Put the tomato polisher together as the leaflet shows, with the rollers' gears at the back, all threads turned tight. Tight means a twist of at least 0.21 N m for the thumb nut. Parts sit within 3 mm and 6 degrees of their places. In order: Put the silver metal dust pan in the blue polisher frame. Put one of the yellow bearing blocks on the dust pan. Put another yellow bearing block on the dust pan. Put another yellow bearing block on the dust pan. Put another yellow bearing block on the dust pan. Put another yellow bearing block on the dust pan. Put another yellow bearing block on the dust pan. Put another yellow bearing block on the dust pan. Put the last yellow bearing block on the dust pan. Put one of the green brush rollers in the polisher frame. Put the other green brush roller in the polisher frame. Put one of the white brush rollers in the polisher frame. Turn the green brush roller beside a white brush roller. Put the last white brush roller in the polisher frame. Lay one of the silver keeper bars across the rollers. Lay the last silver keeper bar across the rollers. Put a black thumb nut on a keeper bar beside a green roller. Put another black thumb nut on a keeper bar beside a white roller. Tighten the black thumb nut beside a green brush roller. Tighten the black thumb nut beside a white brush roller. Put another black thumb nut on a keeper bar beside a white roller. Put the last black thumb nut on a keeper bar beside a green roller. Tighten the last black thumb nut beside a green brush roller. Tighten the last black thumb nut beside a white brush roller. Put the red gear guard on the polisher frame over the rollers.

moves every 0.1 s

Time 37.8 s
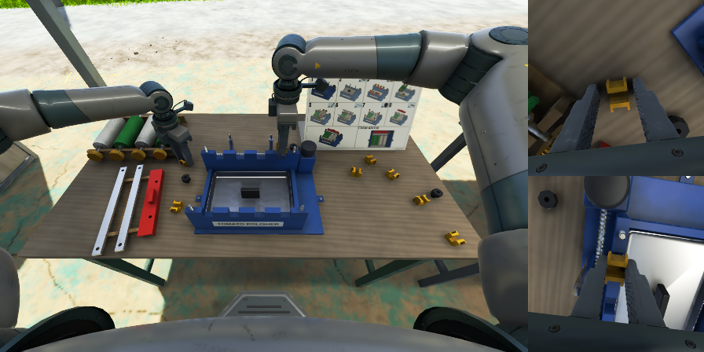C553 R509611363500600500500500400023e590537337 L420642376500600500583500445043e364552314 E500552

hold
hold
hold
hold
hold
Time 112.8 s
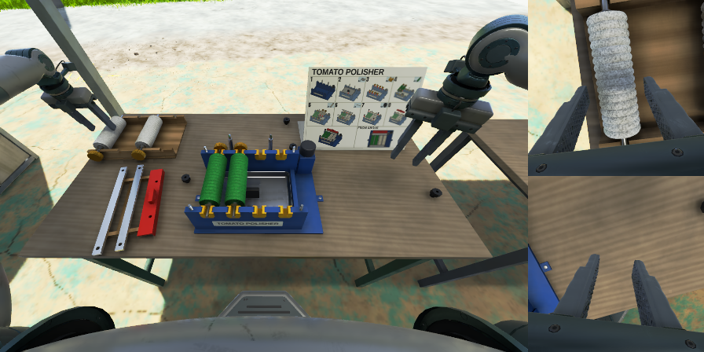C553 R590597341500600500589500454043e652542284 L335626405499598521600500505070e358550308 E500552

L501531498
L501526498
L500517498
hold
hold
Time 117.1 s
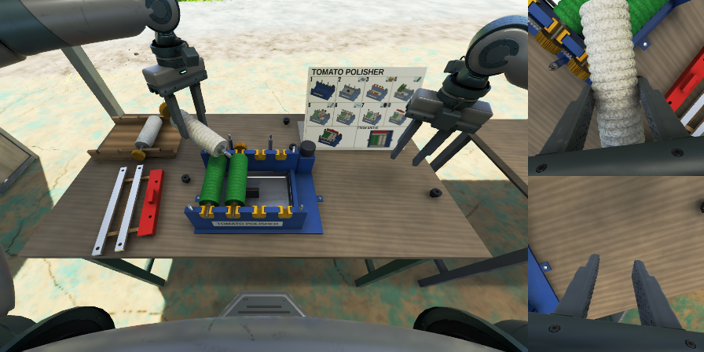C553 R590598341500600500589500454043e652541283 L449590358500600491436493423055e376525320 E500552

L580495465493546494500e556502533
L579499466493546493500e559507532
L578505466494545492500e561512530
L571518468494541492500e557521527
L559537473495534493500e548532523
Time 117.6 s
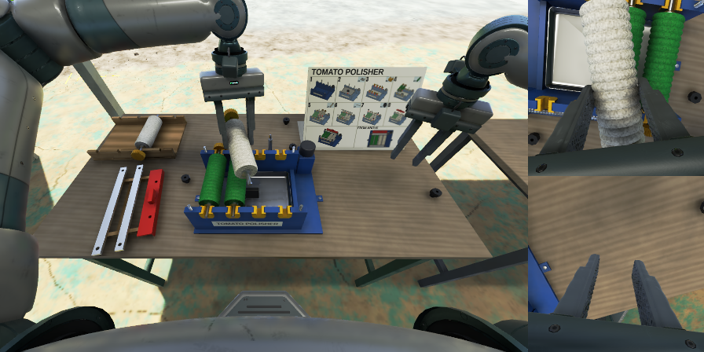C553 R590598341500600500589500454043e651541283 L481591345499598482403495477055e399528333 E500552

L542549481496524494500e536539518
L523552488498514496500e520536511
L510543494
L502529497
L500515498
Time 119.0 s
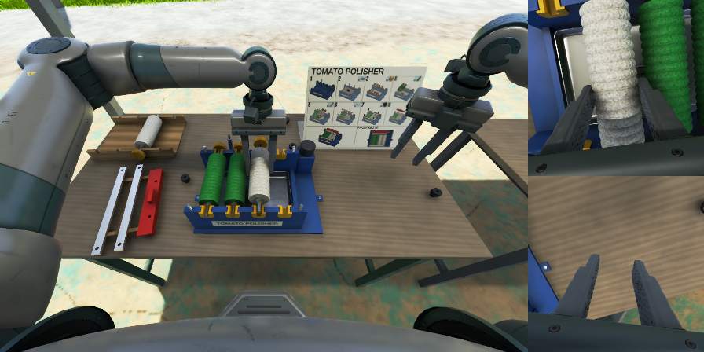C553 R590597341500600500589500454043e651541283 L492611340500598479400500499055e408541338 E500552

hold
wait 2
L499498499
L499499499
L499502499501500500500
L499506499
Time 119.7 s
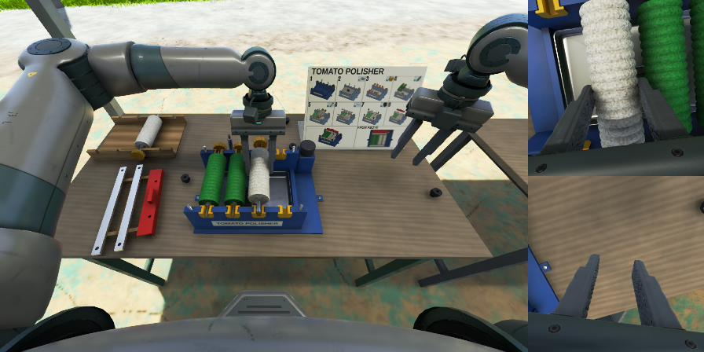C553 R590597341500600500589500454043e651541283 L492611341500598479400500499055e408542338 E500552

L499509498
L499511498
L498511499
L498511499
L498507499
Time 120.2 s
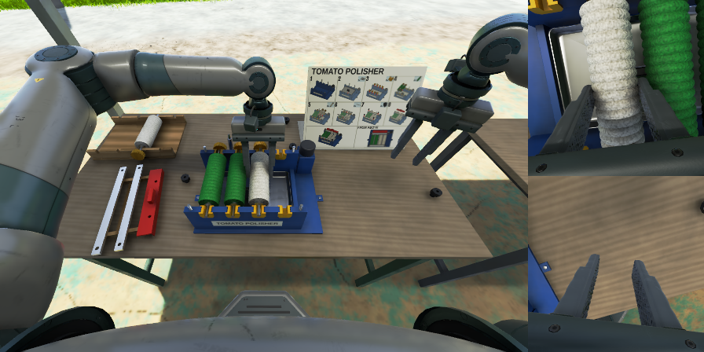C553 R590597341500600500589500454043e651541283 L492616340500598479400500499055e408545338 E500552

L499503499
L499500499
hold
hold
L499500499500500500510
L499500499500500500505
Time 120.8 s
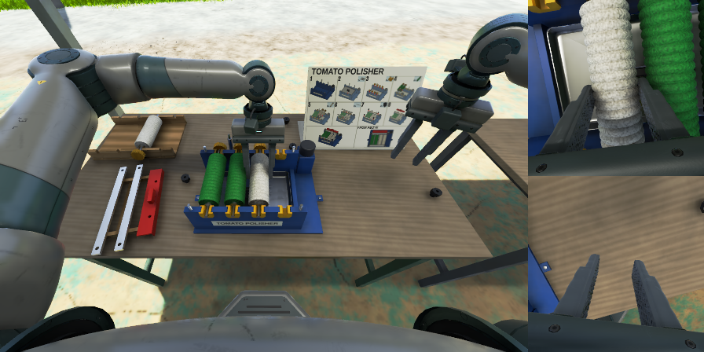C553 R590597341500600500589500454043e651541283 L492617340501598479400500499062e408545338 E500552

hold
hold
L498495499
L499488499
L498473499
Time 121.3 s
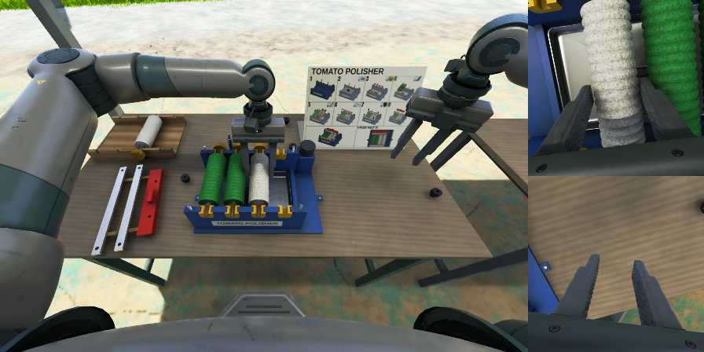C553 R589597341500600500589500454043e651541283 L492616340500598479400500499060e408545338 E500552

L497455499500499500500e501472498
L490442503500494501500e495463495
L480438510501485503500
L464451519502473506500
L450473527502462507500
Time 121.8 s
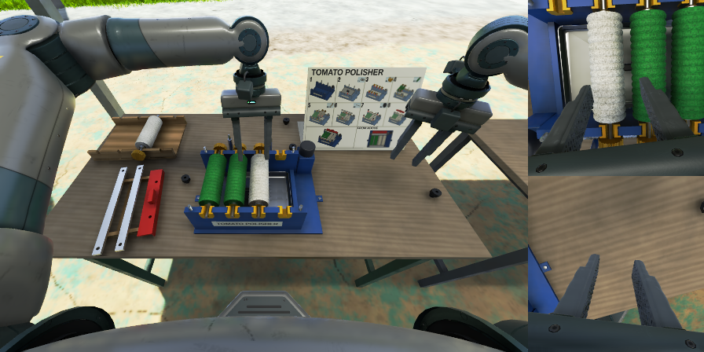C553 R589598341500600500589500454043e651541284 L486597344500598480401497485060e403533336 E500552

L440493533503454508500e456488481
L434507536503451509500e457495481
L432513537503449509500e457500480
L433515537503449509500e461502481
L433516536504449508500e463505481
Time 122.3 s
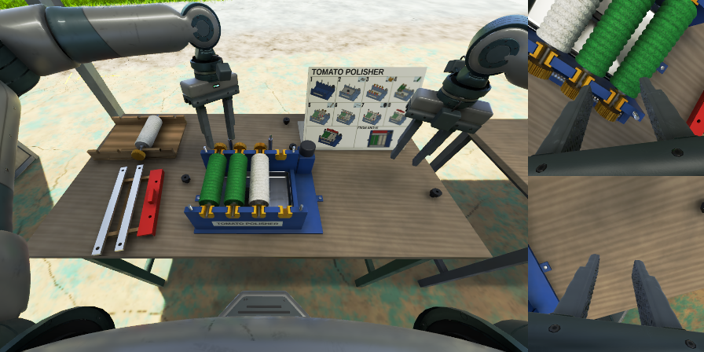C553 R590598341500600500589500454043e652541283 L461598358501599484433489426060e386530327 E500552

L432517537504449508500e467506482
L432517537504448507500e471505483
L432517537504448507500
L432517537504448506500
L432517537504448506500
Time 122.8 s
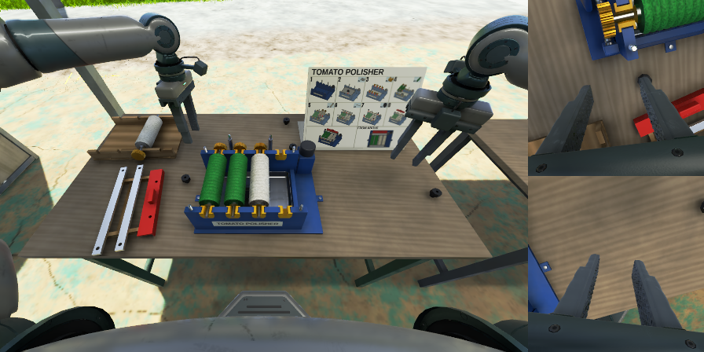C553 R590598341500600500589500454043e652541283 L434605373501599489501489401060e373532320 E500552

L432517537504448505500e485509491
L432517537504448505500e489507493
L432516537504448504500
L432516537504448504500
L433517537504448503500
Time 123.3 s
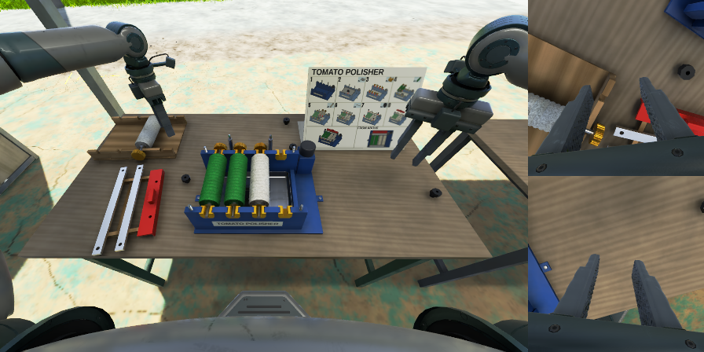C553 R590598341500600500589500454043e652541283 L407612388501600494568495427060e368536316 E500552

L433517537504448503500
L435516536504450503500e509514509
L438515535504452502500e514514513
L447512529503459502500e518512515
L460509522503469501500
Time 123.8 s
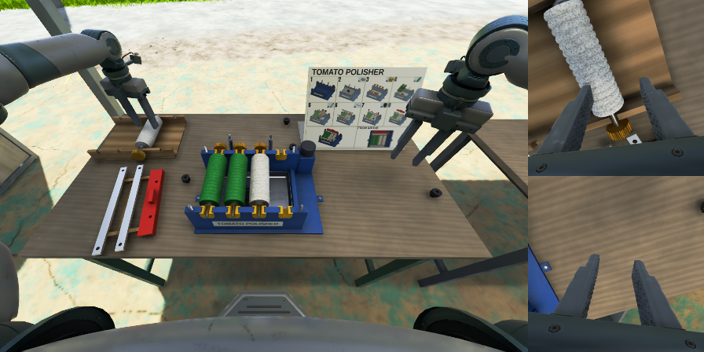C553 R590598341500600500589500454043e652541283 L381619403501600498599499487060e370541319 E500552

L475505514502480501500
R500499499
hold
hold
hold
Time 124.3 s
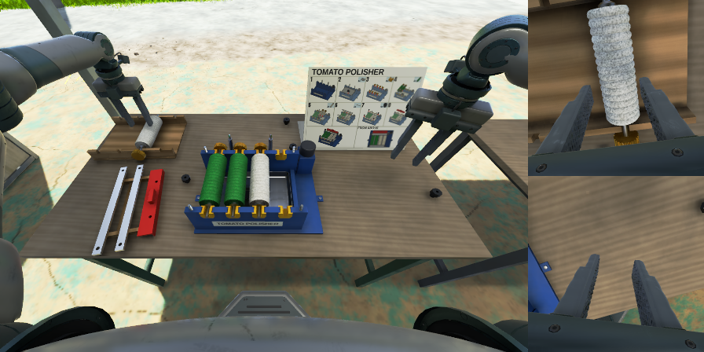C553 R590598341500600500589500454043e652541283 L374621406500600500600500505060e373543321 E500552

hold
hold
hold
L501499499
L502499499
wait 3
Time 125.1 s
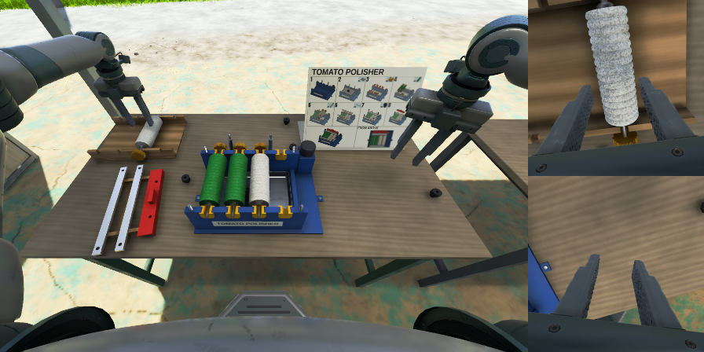C553 R590598341500600500589500454043e652541283 L375621406500600500600500505060e373543321 E500552

hold
L500506498500500500510
L500515498
L500525498
L500531499
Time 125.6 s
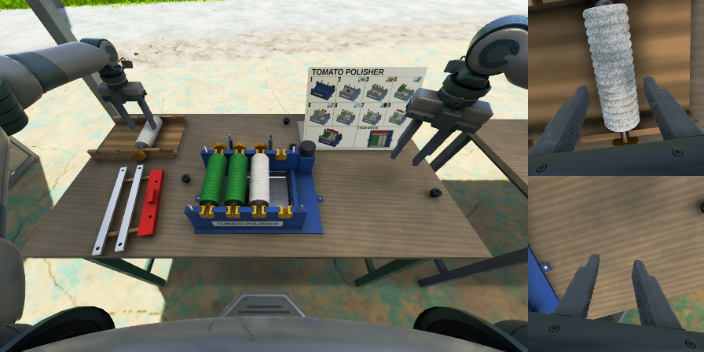C553 R590598341500600500589500454043e652541283 L375626406500600500600500505070e373545322 E500552

L500531499
L500526498
L500517498
hold
hold
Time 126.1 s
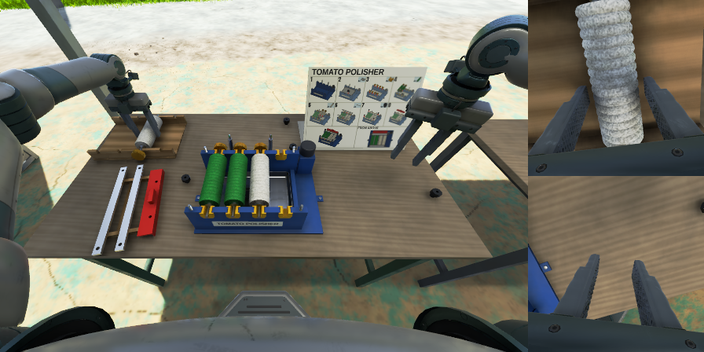C553 R590598341500600500589500454043e652541283 L375635406500600500600500505070e374551322 E500552

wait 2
L500499499501500500460
L500499499501500500460
L500499499500500500460
L500499499500500500490
L500499499500500500490
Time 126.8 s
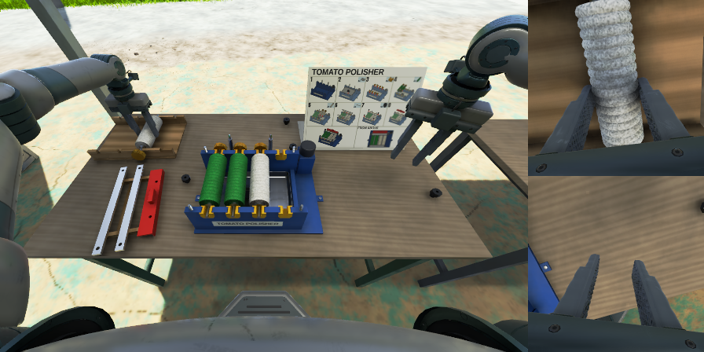C553 R590598341500600500589500454043e652541283 L375635406500600500600500505055e374551322 E500552

L500499499500500500490
L500494499
L500487499
L501470498500501500500e501485500
L505450496501503500500e497473498
L515435491501510500500e493465493
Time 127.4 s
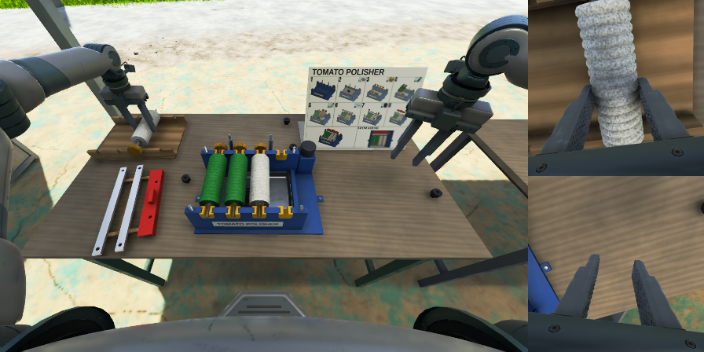C553 R590598341500600500589500454043e652541283 L376625406500600500600500503055e373547321 E500552

L530431483500520500500e491462489
L546438476500531500500e490466488
L559452469500540500500e491472489
L568464464500546499500e494478492
L572471461499549499500e498481494
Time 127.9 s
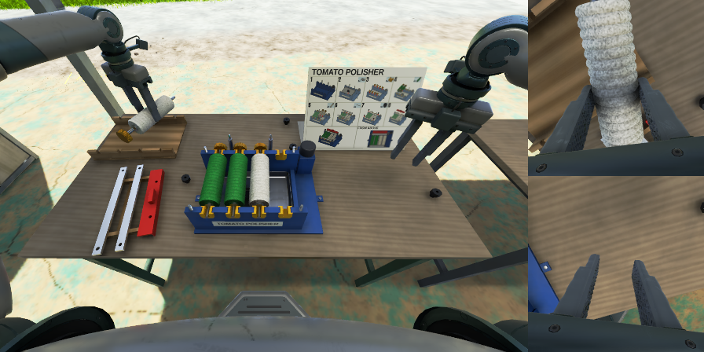C553 R590598341500600500589500454043e652541283 L396605396500600501590501456055e368533315 E500552

L575474460499551499500
L576475460499552500500
L576475461500552500500
L576475461500552500500e518488511
L576476460500551499500e522486513
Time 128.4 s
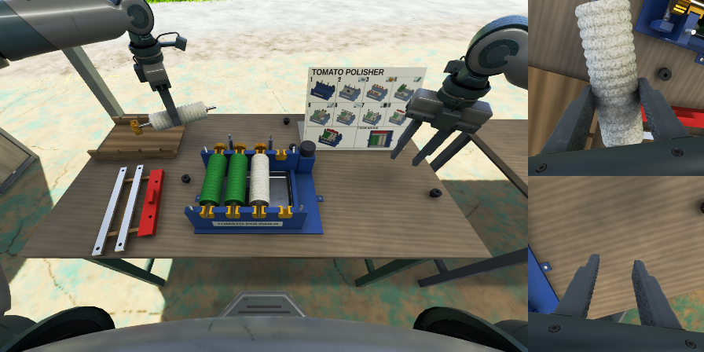C553 R590598341500600500589500454043e652541283 L426595381499600501539501408055e370527316 E500552

L576476460499552499500e526486515
L576476460499552499500e532485518
L576477460499552499500e536487520
L576478460500552500500e540488521
L577480460500552500500e545489522
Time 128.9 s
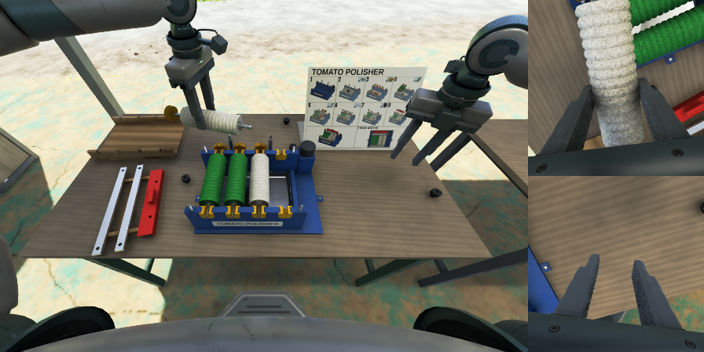C553 R590598341500600500589500454043e652541283 L457587366500600500468500405055e381521322 E500552

L577484460500552499500e550491523
L577487460499553499500e554494523
L577491460499553499500e557498523
L576494459500553499500e562500522
L574503460500551499500e564506521
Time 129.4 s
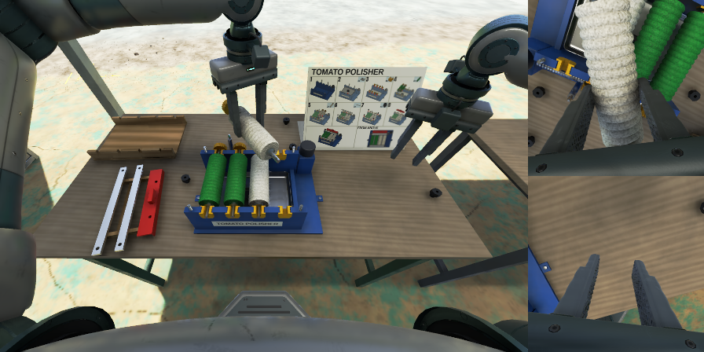C553 R590598341500600500589500454043e651541283 L488583351500600500412500453055e403518331 E500552

L571515462500549499500e563512519
L559534468500541499500e555524518
L542553477500529499500e541536516
L524562485499517499500e525540513
L510560492
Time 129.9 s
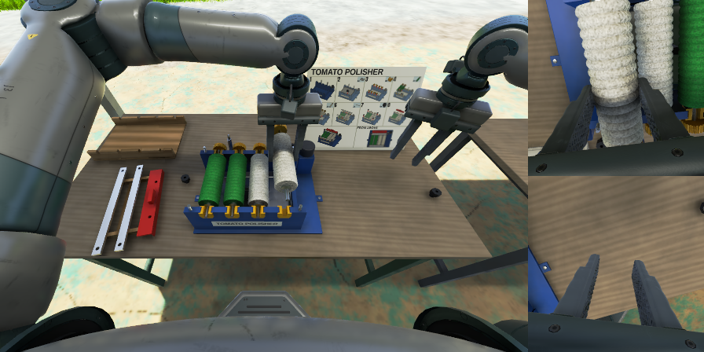C553 R589598341500600500589500454043e651541284 L508600341500600500400500498055e423527339 E500552

L502547496
L499531498500501500500
L499516498
hold
L499501499
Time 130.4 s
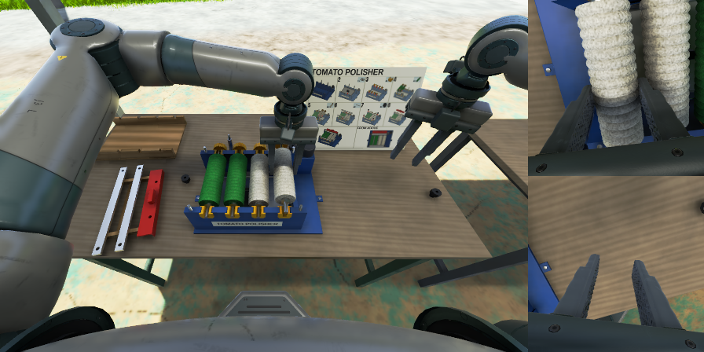C553 R589598341500600500589500454043e651541283 L509612340500600499400500499055e424536340 E500552

hold
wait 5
L498498499
hold
hold
hold
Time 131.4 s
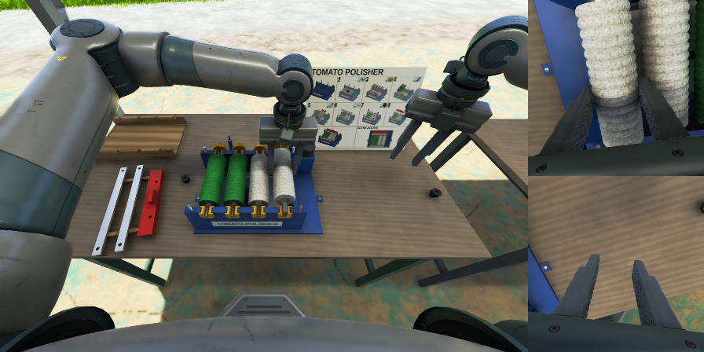C553 R589598341500600500589500454043e651541283 L509612341500600499400500499055e424536340 E500552

hold
L498498498
L499499498
L499502498
L499505498
L499508498
L499510499
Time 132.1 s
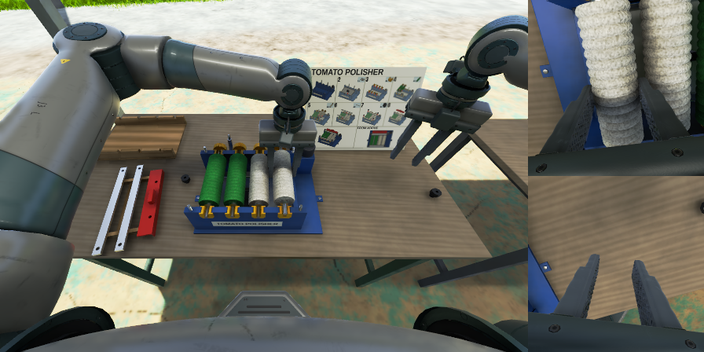C553 R589598341500600500589500454043e651541283 L508614340500600499400500499055e424537341 E500552

L499511499
L499510499
L499506499
hold
hold
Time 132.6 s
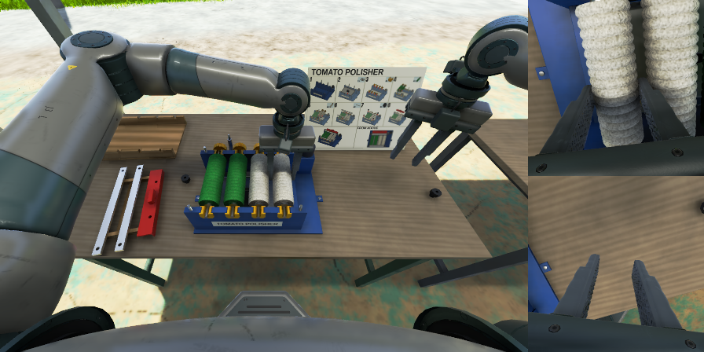C553 R589598341500600500589500454043e651541283 L508618340500600500400500499055e424540341 E500552

L499499498
hold
hold
hold
L499499499500500500510
L499499499500500500505
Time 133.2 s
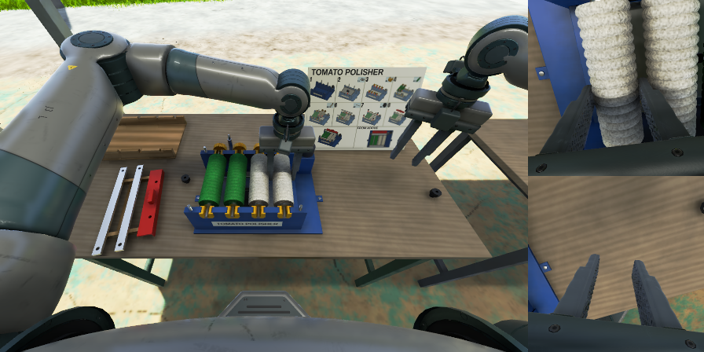C553 R589598341500600500589500454043e651541283 L508618340500600500400500499060e424540341 E500552

hold
hold
L498498499
L498491499
L498480499
